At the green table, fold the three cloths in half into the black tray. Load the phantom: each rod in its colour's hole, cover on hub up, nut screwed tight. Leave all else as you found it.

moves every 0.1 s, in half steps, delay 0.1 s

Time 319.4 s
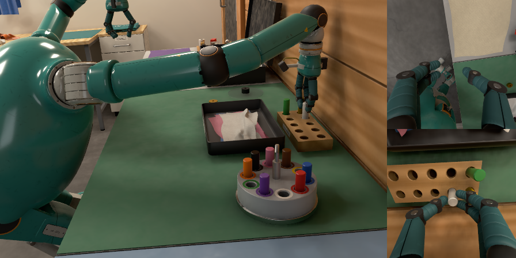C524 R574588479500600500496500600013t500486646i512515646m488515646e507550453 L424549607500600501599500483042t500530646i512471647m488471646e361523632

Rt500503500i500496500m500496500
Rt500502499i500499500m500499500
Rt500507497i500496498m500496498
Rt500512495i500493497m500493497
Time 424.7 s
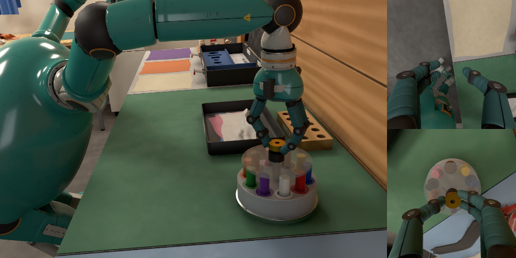C524 R533574394500600500571499430021t500481644i512518645m488520646e460518401 L424549607500600501599500483042t500530646i512471647m488471646e361523632

R502502500500580500500
R502502498502582500500
R502504498502582500500
R500504498500582502500
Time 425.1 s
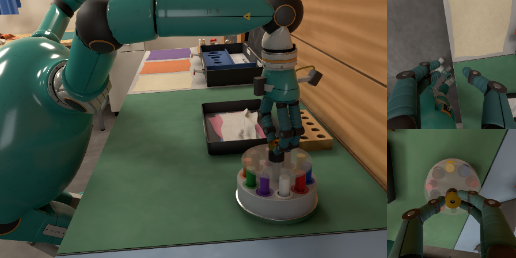C524 R534574394501600500517500402021t500481644i512518645m488520645e460516403 L424549607500600501599500483042t500530646i512471647m488471646e361523632

R500502498500582502500
R500502498500582500500
R501504496500582500500
R499504496500582502500
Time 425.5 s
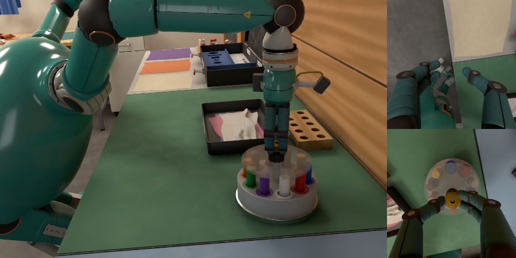C524 R534574394500600500457500410021t500481644i512518645m488520645e461513406 L424549607500600501599500483042t500530646i512471647m488471646e361523632

R499502496500582502500
R499502496500578500500
R498504498500564500500
R498504498500546502500
